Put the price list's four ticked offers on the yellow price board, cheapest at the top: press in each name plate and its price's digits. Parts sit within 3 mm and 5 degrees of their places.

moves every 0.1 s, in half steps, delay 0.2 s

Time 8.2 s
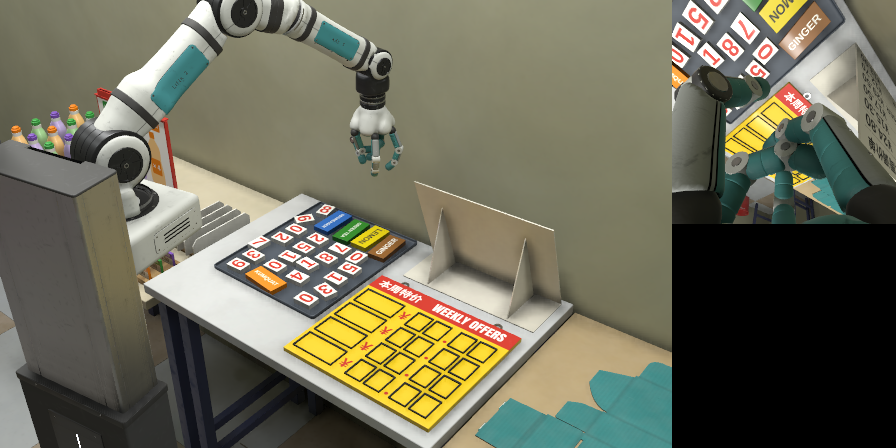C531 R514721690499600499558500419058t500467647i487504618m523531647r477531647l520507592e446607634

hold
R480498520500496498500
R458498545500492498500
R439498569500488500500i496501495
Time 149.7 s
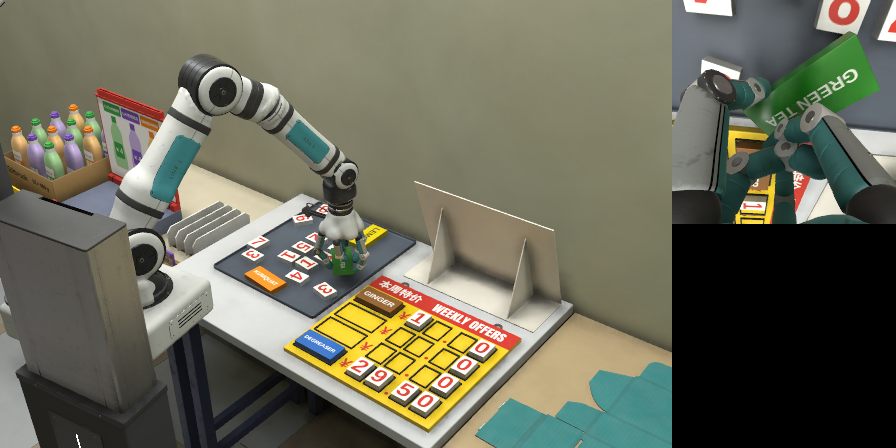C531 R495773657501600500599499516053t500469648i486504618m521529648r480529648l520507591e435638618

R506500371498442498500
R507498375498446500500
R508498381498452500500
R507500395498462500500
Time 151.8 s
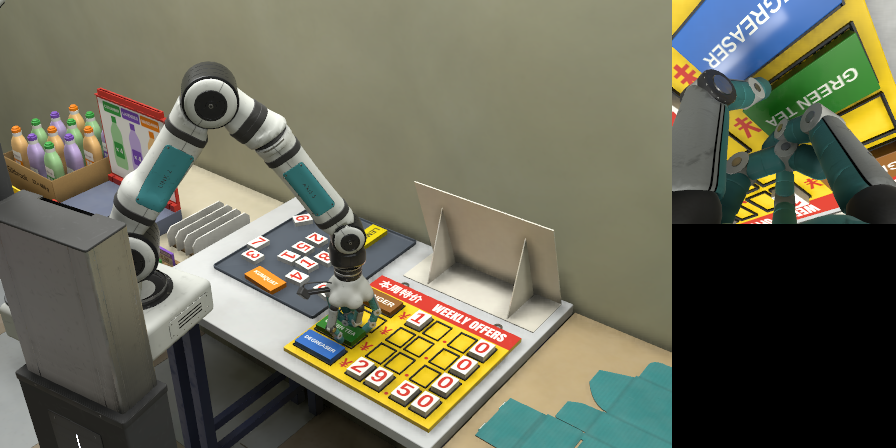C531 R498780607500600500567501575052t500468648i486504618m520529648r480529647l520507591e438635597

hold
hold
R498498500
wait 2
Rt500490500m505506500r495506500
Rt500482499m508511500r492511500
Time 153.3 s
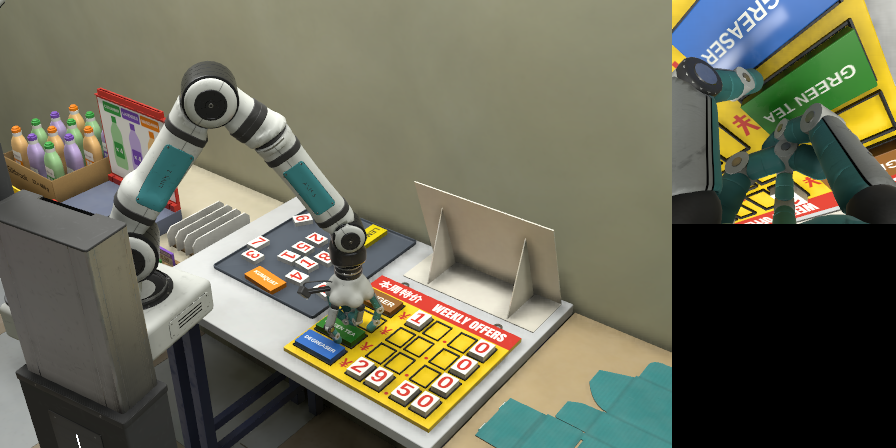C531 R498779607500600499567501575068t500459647i486504618m525535648r476535647l520507591e438635597

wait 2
R496480498498500502500
R489462495496500504500
R456468486496500504500t500497501
R427490477496500504500m501500500r499500500
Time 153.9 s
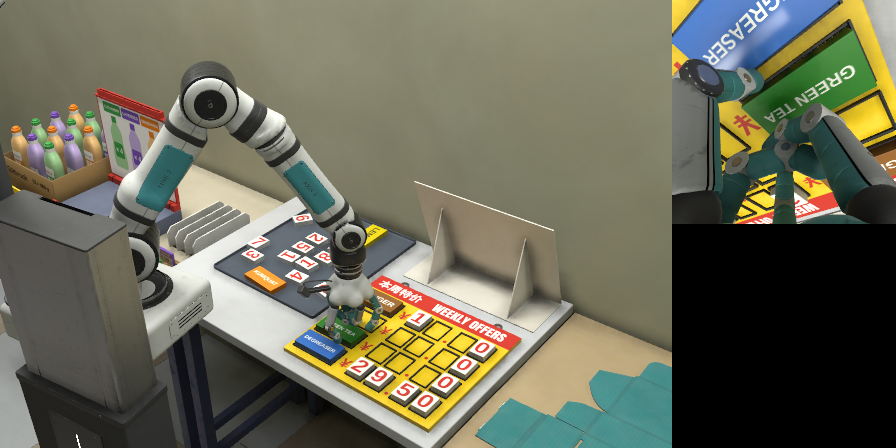C531 R497777607499600498566503575069t500456648i486504618m524534648r476534648l520507591e435634597

R442512482m501500499r499500499
R477526494498500502500
R498538500
R502542500m500501500r499501500
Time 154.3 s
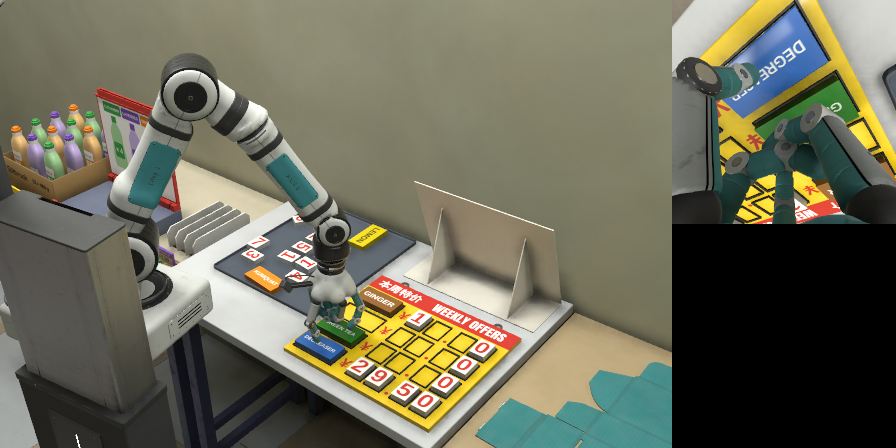C531 R486776604496600496566505575070t500454648i486504618m525534647r476534647l520507591e431631596

R496542496m499507503r497506503
R494532497m497511504r495510504
R494504497m493511504r495511504
R496474496m490512504r496512504
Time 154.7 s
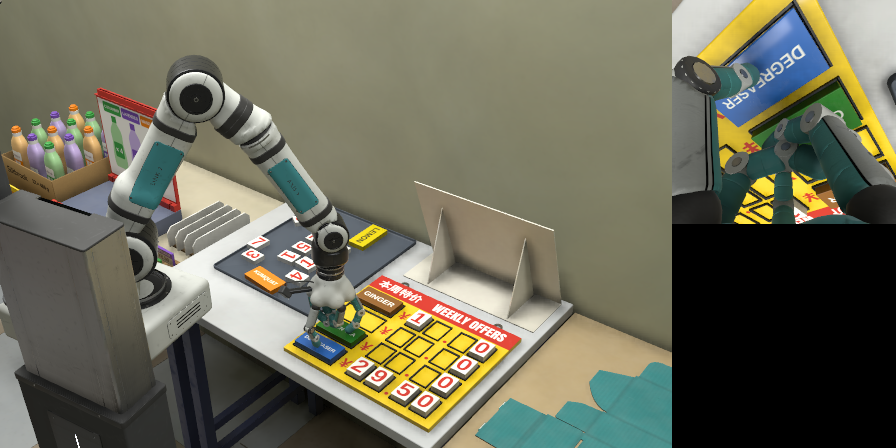C531 R487778604497600497566504575067t500454648i486504618m526531644r477531644l520507591e433632597

R502472498m492512503r496512504
R500482500m501500501r500501501
Rm506494499r502495499
Rm507491498r503492498
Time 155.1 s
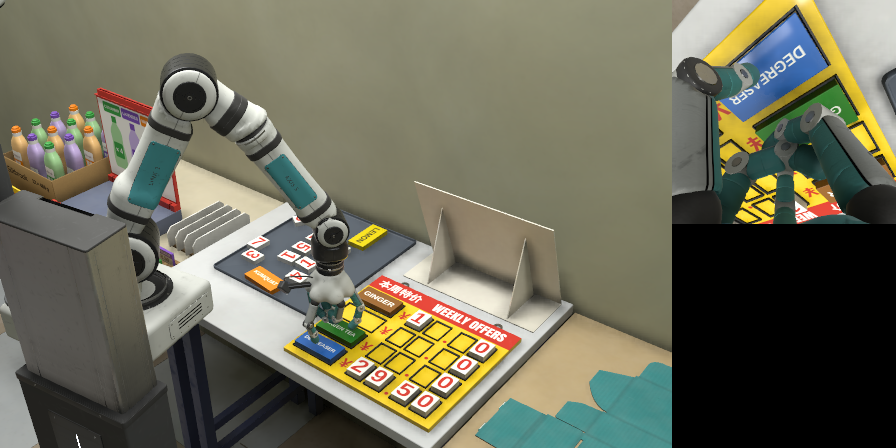C531 R487774604496600496566506575080t500454648i486504618m518544649r472543649l520507591e429630596

R498498502r502494498
R484498522m502497499
R468496544502502500500m501499500
R454496563502504498500
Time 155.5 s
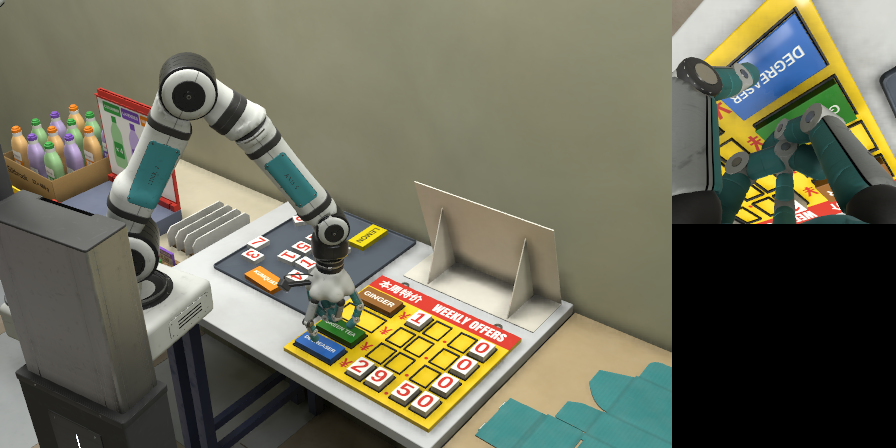C531 R485774606495600496566506575072t500454649i486504618m524535647r475536647l520507591e428630597

R445498574502504498500r500499500
R439498585502504498500
R435498591502504498500
R432500596504504500500
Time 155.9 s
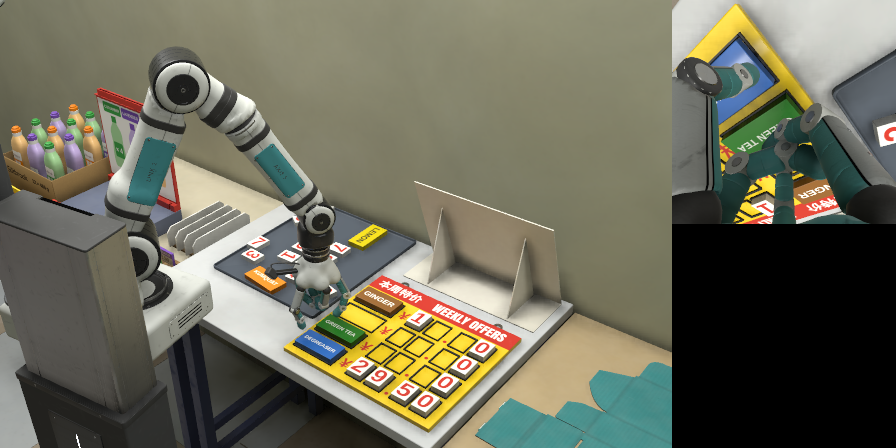C531 R476773619497600496568505573072t500454649i486504618m525535647r475535647l520507591e422628602

R432500596504504500500
R431498594504506498500
R433498593504506498500
R437498589504504500500
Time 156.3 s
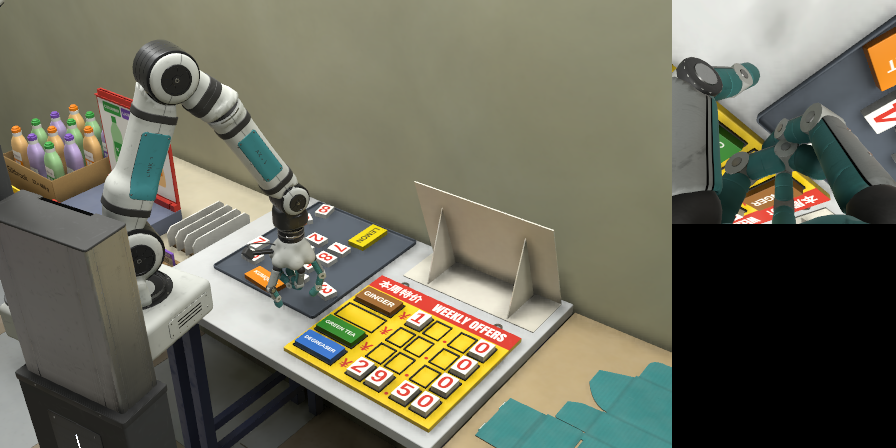C531 R462773640498600497571503571072t500454648i486504618m525535647r475535647l520507591e416627609

R442500582504504500500
R449502572
R456506561
R470514541502502502500
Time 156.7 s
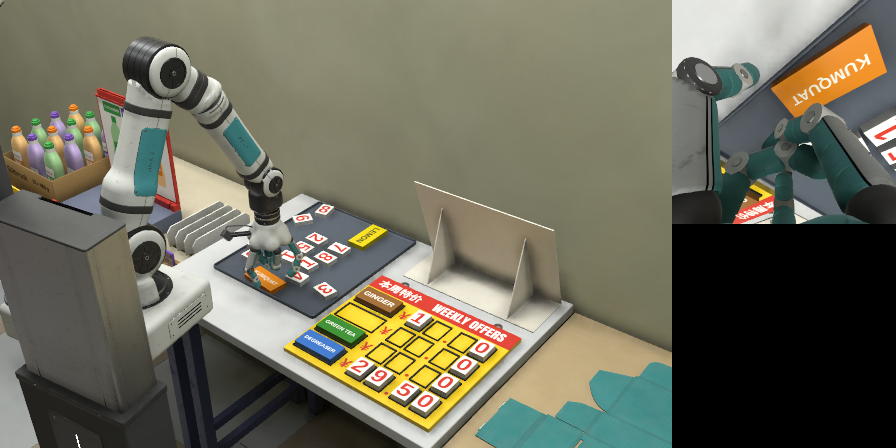C531 R448774660500600499573501568072t500454648i486504618m525535647r475535647l520507591e411628616

R484520524
R495516509
R498506502502500500500
hold
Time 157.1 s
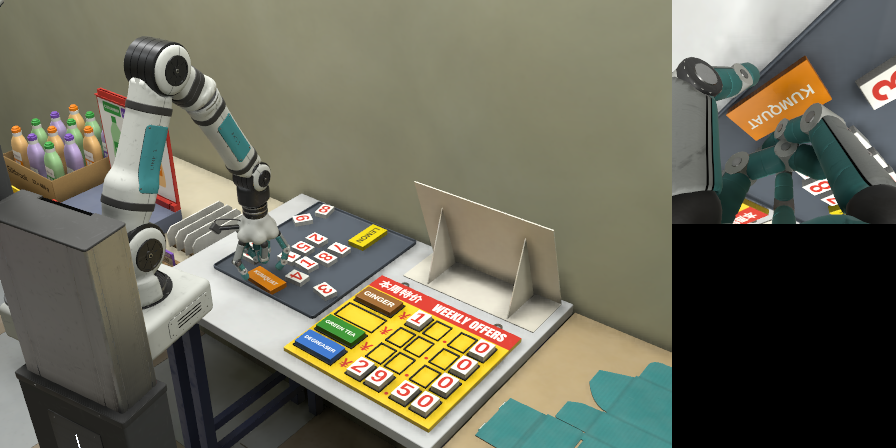C531 R444777667500600499574501568072t500454648i486504618m525535647r475535647l520507591e412630621

hold
hold
hold
R502498496
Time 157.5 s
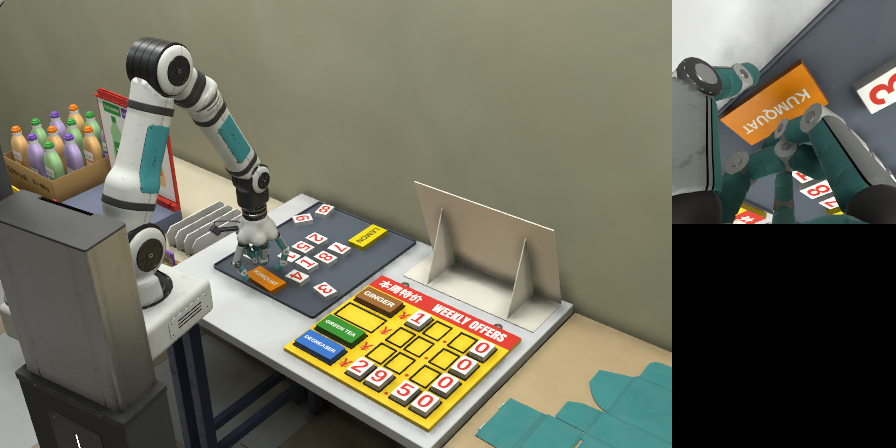C531 R444777667500600500574500568072t500454648i486504618m525535647r475535647l520507591e412630621

hold
hold
R502498498
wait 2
Rt500511499m498497500r503497500
Rt500512498
Rt500511498r502497500
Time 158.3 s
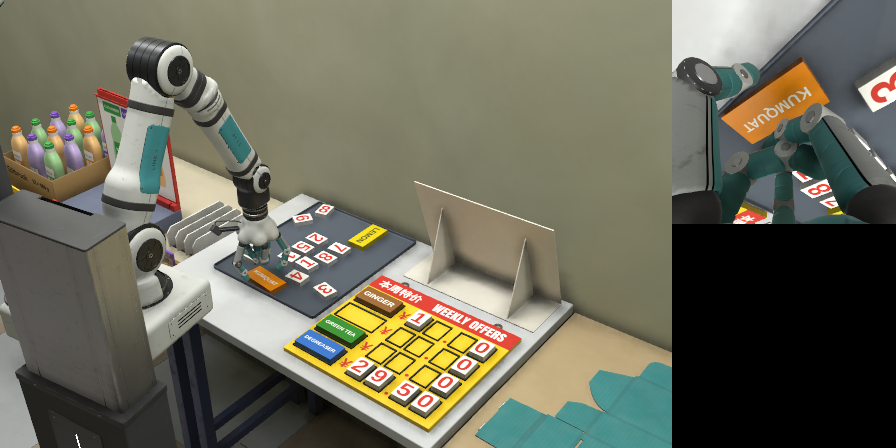C531 R444777667500600500574500568071t500454648i486504618m525535647r475535647l520507591e412630621

hold
hold
Rt500501500
hold
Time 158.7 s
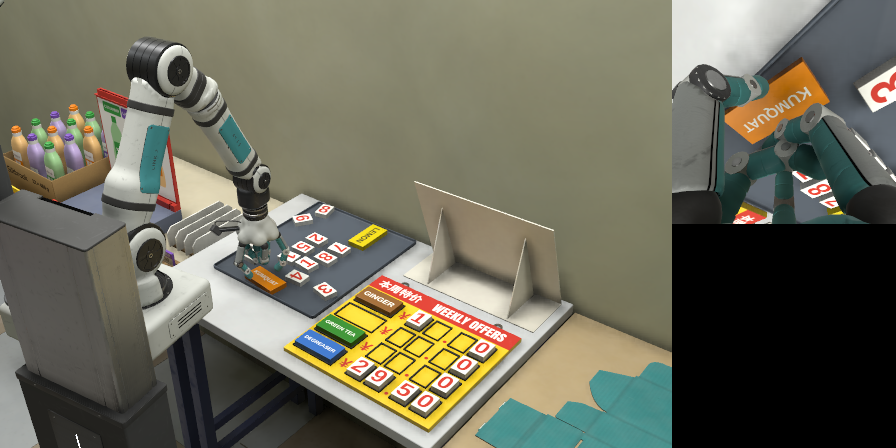C531 R444777667500600500574500568058t500467647i486504618m523532647r477531647l520507591e412630621

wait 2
R500508498
R502518498
R502520498
R502514500
R504506504
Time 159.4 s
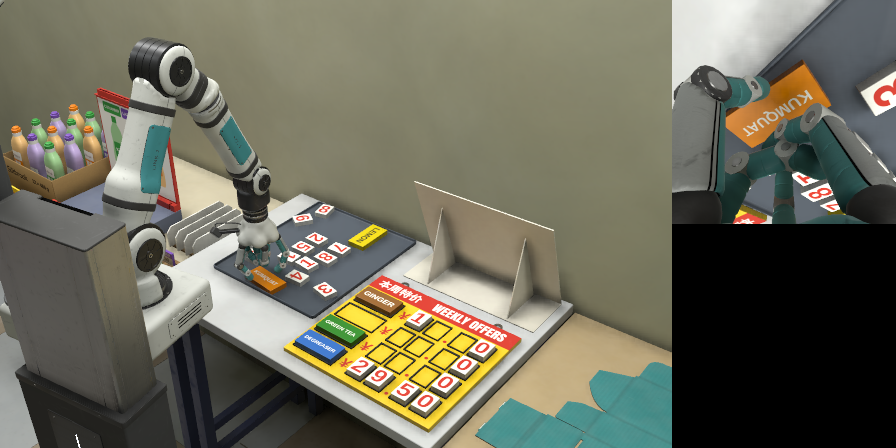C531 R444780667500600500574500568058t500467647i486504618m523532647r477531647l520507591e414631623

R509500507
R508500503t500501500
R504504500t500503499
R500506498t500504498
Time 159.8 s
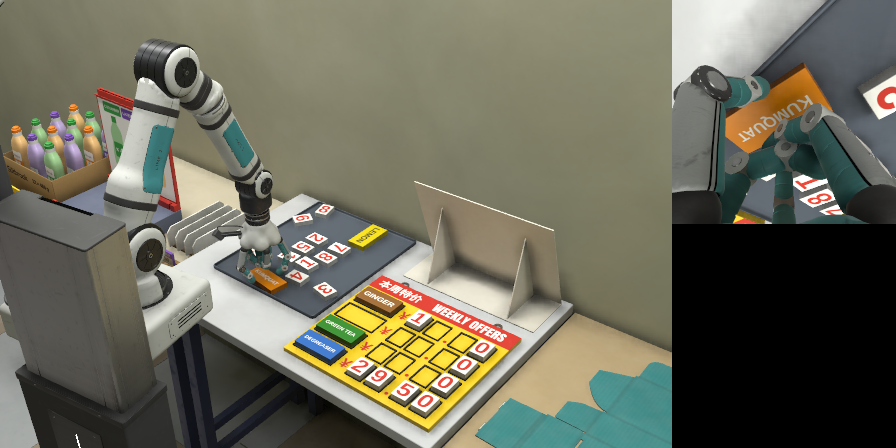C531 R445781668500600500574500568058t500467647i486504618m523532647r477531647l520507591e415632624

R500506498t500505498
Rt500505498m500499500
Rt500505498m500498499
Rm500497499
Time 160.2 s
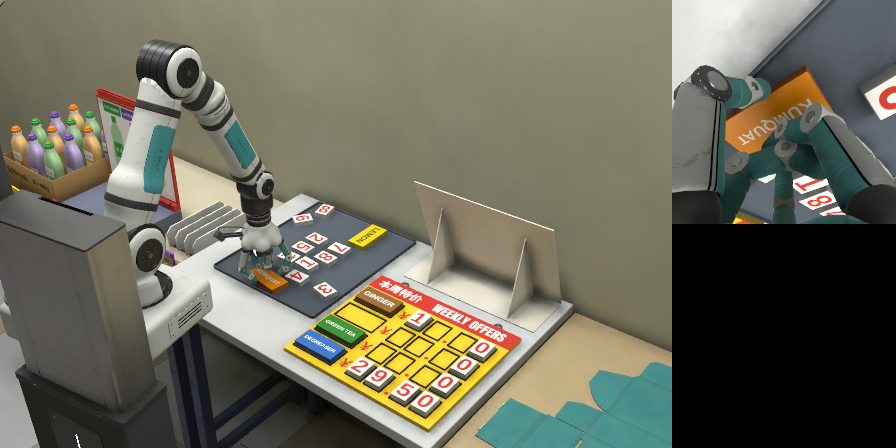C531 R445782668500600500574500568057t500469646i486504618m523532647r477532647l520507591e416632625

Rt500504499m500496499
Rt500505500m498493499r502497499
Rt500506501m497491499r503495499
Rt500507501m496489499r504493499
Rt500508500m495488498r504492499
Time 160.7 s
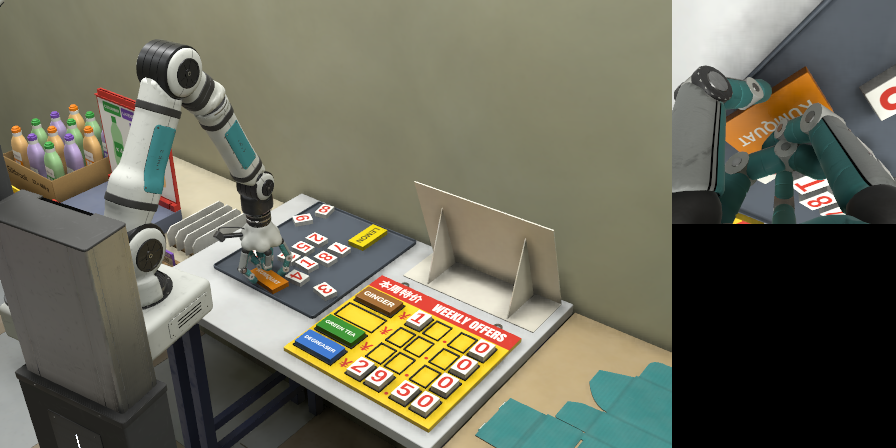C531 R446782668500600500574500568057t500469646i486504618m523532647r478532647l520507591e416632625

Rt500509498m494487497r504491499
Rt500510495m493487495r504491498
hold
hold
hold
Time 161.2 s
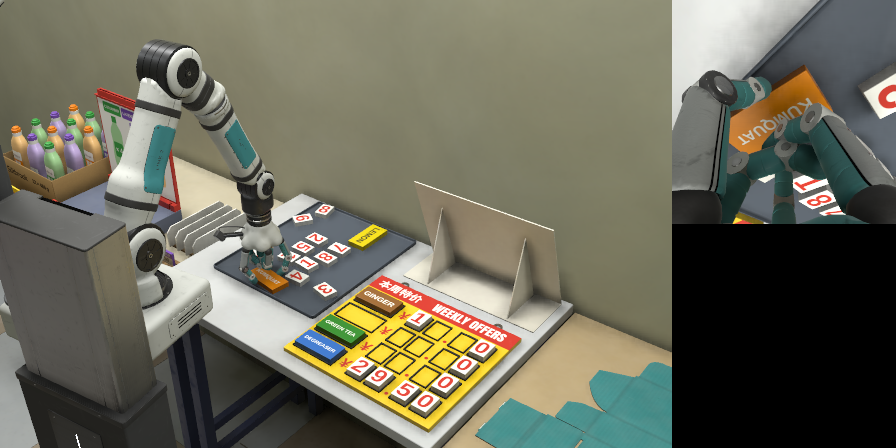C531 R446782668500600500574500568054t500468648i486504618m522530647r478529648l520507591e416632625

hold
R505472491
R516448484502498500500
R546450463502496500500
R578472439500496500500
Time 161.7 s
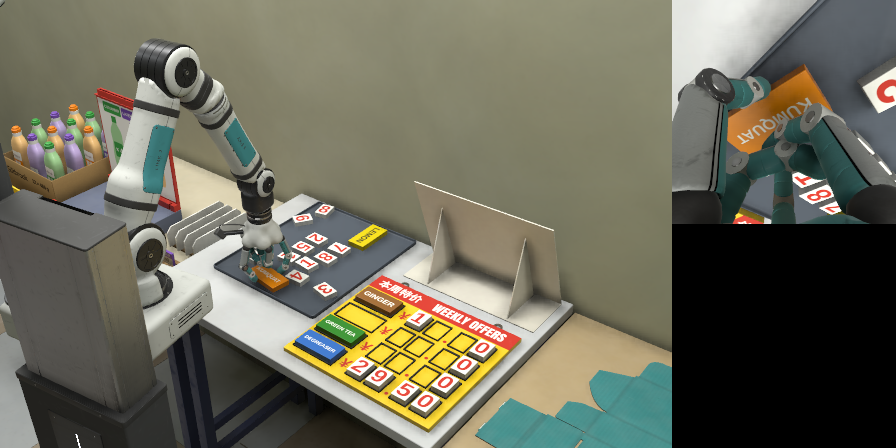C531 R447777667500600500573500568054t500468648i486504618m521529647r478528647l520507591e413630621

R601488427498494500500
R606496422498492500500
R608500420500492500500
R606500418500492498500
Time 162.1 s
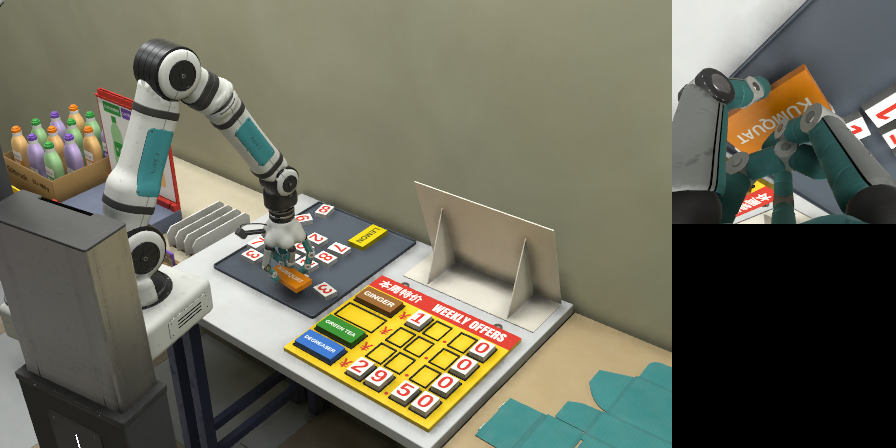C531 R466773653500600500570500571054t500468648i486504618m521529647r478528647l520507591e419629613

R604500421498492498500
R601500425498492498500
R590502434498494498500
R575504444498496498500
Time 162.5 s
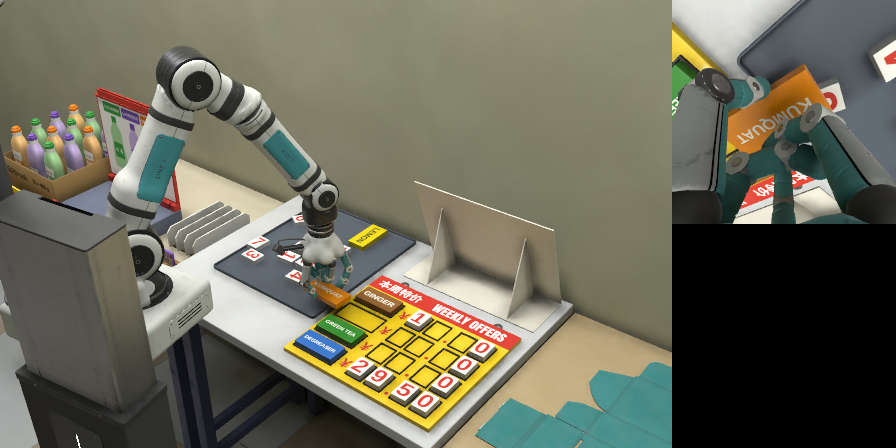C531 R491774635500600500566500576054t500468648i486504618m521529647r478528647l520507591e430632608

R556510458
R537514472500498498500
R519510486
R506504495
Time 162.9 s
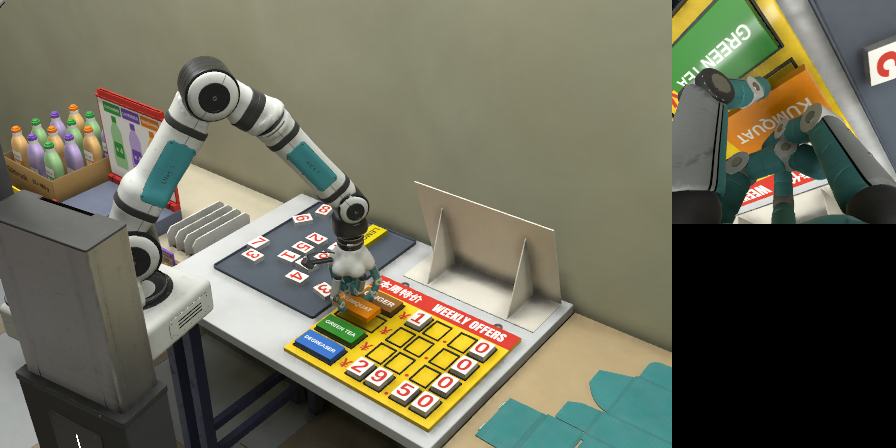C531 R501776627500600500564500577054t500468648i486504618m521529647r478528647l520507591e438636605

hold
R498498498
hold
hold
R498498500
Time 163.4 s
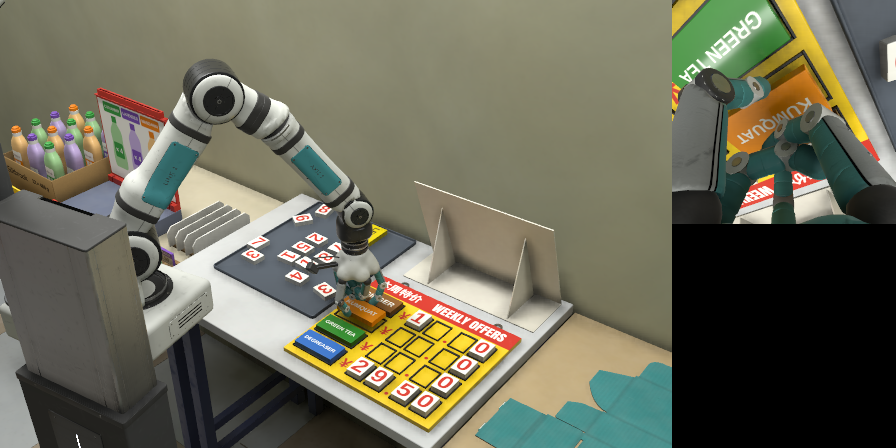C531 R502776626500600500564500577054t500468648i486504618m521529647r478528647l520507591e438637605

R496496500
hold
R498498498
hold
hold
